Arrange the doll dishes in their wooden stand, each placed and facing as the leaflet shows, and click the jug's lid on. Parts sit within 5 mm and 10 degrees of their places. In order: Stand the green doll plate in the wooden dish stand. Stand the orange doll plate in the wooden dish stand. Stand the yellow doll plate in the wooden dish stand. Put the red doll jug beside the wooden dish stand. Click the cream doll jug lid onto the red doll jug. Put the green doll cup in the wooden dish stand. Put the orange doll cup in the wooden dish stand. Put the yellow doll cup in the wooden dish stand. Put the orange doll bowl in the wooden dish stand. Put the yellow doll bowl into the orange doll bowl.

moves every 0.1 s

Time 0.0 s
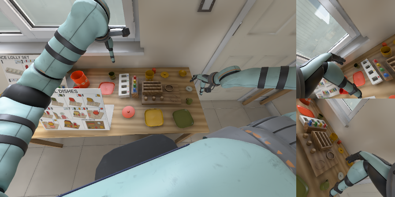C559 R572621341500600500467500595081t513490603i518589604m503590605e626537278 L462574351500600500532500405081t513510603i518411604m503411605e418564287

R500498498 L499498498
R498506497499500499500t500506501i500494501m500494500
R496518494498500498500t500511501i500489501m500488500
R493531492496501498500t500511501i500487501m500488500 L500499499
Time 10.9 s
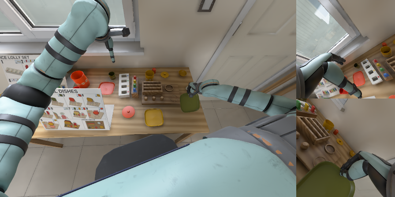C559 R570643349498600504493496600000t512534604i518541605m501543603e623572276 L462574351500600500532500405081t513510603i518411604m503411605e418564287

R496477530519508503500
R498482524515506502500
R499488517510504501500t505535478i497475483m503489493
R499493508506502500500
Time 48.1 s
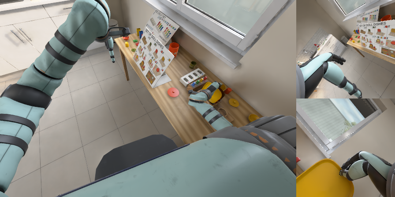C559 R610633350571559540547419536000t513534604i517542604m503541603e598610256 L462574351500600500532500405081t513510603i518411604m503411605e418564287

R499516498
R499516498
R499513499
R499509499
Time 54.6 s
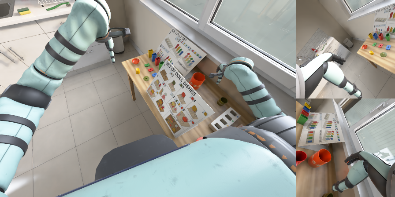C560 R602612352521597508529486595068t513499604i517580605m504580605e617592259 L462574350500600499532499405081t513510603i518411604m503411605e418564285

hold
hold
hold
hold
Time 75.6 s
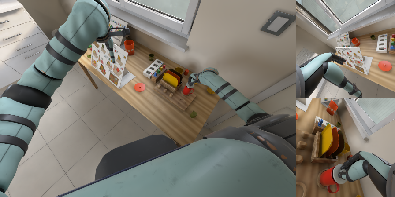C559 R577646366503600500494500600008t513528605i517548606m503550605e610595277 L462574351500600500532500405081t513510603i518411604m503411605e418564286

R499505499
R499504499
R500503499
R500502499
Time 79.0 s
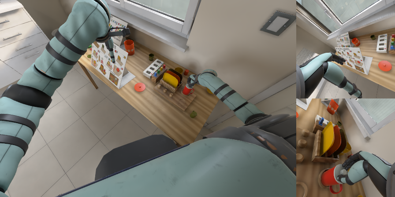C559 R577648367503600500494500600026t512520605i517560605m504557605e609596276 L462574351500600500532500405081t513510603i518411604m503411605e418564287

R500489499t501498499m500499500
R500480499t500501500i500498500
R502476496500504498500t500503500i500496500
R504478491499509497500
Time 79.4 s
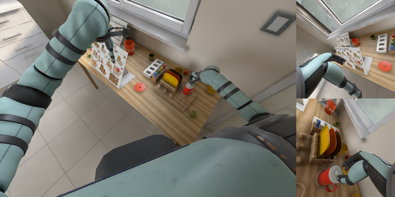C559 R578640365504600500499500600024t513521604i517558605m503557605e611594276 L462574351500600500532500405081t513510603i518411604m503411605e418564286

R509486486499515496500
R512496482498520495500t500497500i500503500m500504500
R512504478497523494500t500491500i500509500m500509500
R510510474497525493500t500487500i500513500m500513500
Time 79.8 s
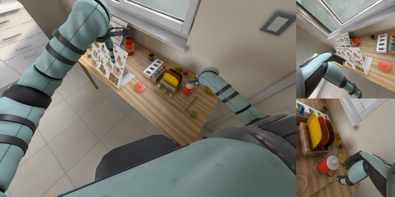C559 R583640357511599494529503596034t513516605i517563605m503563605e610597273 L462574351500600500532500405081t513510603i518411604m503411605e418564287

R505515467496525493500
R499519462496525493500
R494522458496525493500
R492524455495525493500
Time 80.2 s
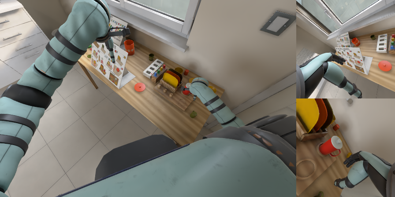C559 R583649340515597483563503577049t513509605i517571605m503570605e599608265 L462574351500600500532500405081t513510603i518411604m503411605e418564287

R494522458495526493500
R497519462496526494500
R501515469496524495500
R504512475496521495500
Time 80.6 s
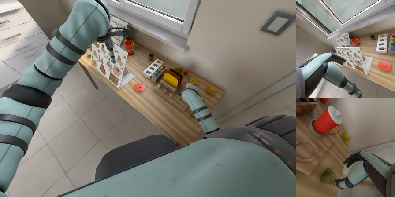C559 R583657325514595472587501549050t513508605i517571605m503570605e582619256 L462574351500600500532500405081t513510603i518411604m503411605e418564287

R503511482497515496500e480507495
R502509488498510498500
R501505494499506499500
R500501497
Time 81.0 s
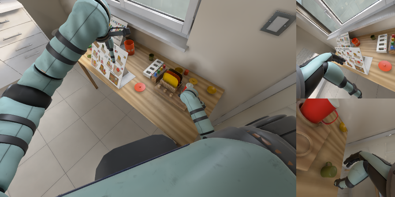C559 R584660321513594468593500536050t513508605i517571605m503570605e576621254 L462574351500600500532500405081t513510603i518411604m503411605e418564287

hold
R499499499
hold
hold
R500507500
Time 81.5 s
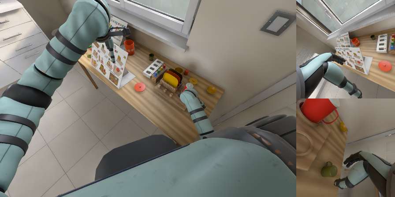C559 R584661321513594468593500536050t513508605i517571605m503570605e576621254 L462574351500600500532500405081t513510603i518411604m503411605e418564287

R500516500t500501500i500498500m500499500
R500517500
R500515500t500503500i500497500m500497500
R500514499t500504500m500499500
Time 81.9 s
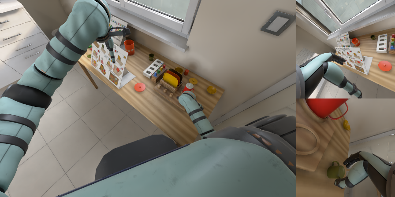C559 R584669321513594468593500536046t513510605i517568605m503569605e578620255 L462574351500600500532500405081t513510603i518411604m503411605e418564287

R499512499t500509500i500496500m500498500e507498504
R499506499t500501500i500499500m500499500
Rt500498500
Ri500501500
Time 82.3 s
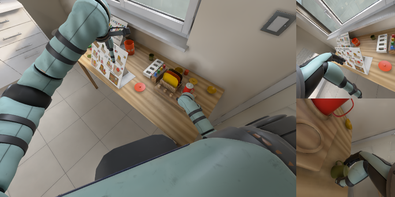C559 R584672321513594468593500537042t513513605i517567605m503568606e580619256 L462574351500600500532500405081t513510603i518411604m503411605e418564287

Rt500503500i500497500m500497500
Rt500509500i500491500m500491500
Rt500503500i500496500m500496500
Rt500505499i500497499m500498499
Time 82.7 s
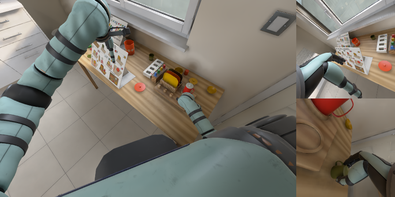C559 R584672321513594468593500537032t513517605i517562605m503562606e580619256 L462574351500600500532500405081t513510603i518411604m503411605e418564287

Rt501509498i500495499m500498499
Rt501513498i500493499m500496499
Rt501511498i500493499
Rt501511498i500491498m500495499
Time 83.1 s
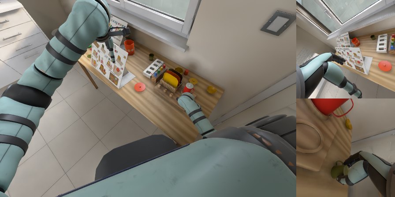C559 R584672321513594468593500537030t513519604i518561605m503562605e580619256 L462574351500600500532500405081t513510603i518411604m503411605e418564287

hold
hold
R500487499
R499476499500499501500
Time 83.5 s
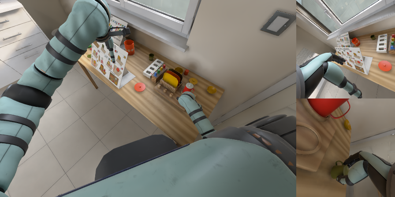C559 R584669321512594468593500537029t513519604i518560605m503561605e579620255 L462574351500600500532500405081t513510603i518411604m503411605e418564287

R496472501500494502500
R492472504499489502500
R486478508498482502500e511496505
R482486511497476502500e520492510
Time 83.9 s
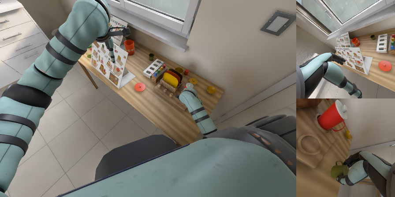C559 R580659324516594469583504556029t513519604i518560605m503561605e581619255 L462574351500600500532500405081t513510603i518411604m503411605e418564287

R480493513497473503500e524490513
R479496514497472504500e524488516
R479496515497472503500e524487519
R479495517498472503500e523484523
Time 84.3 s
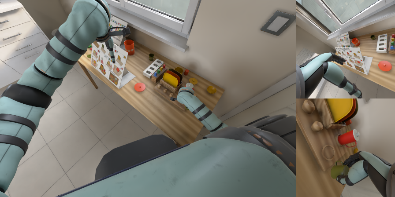C559 R572657330524593473557509582029t513519604i518560605m503561605e591614261 L462574351500600500532500405081t513510603i518411604m503411605e418564287

R478494520499472504500e521483525
R477493522499472504500e518482527
R477492524500472504500e516481528
R477491526501472505500
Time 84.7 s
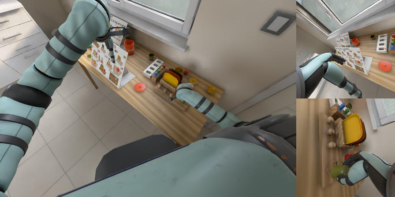C559 R562655341530594483517512598029t513519604i518560605m503561605e599607272 L462574351500600500532500405081t513510603i518411604m503411605e418564287

R477490528501472506500
R477489529501472507500
R477489530501472507500
R477490530501472506500
